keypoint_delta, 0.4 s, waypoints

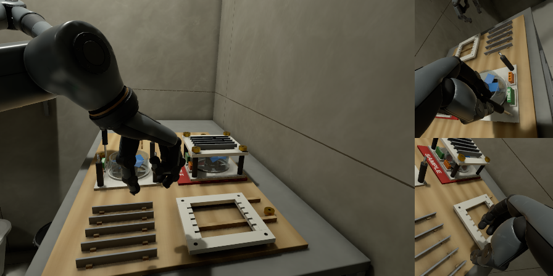R -85 204 370, 0 100 0, 76 0 65, 38, tips 17 20 124, 26 74 125, 6 74 124, -13 40 66. L -300 204 698, 3 100 0, -71 2 70, 6, tips 17 -36 124, 25 -58 124, 6 -58 125, -14 -43 56. Base. Camera 1171, 2 31 95, 100 -7 0

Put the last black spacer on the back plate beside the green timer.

R500500501504501502497501496t500500500i500499500m500500501r500500500 L501557501504500495495500503t501490497i500505498m500505498r500501500 B500500500
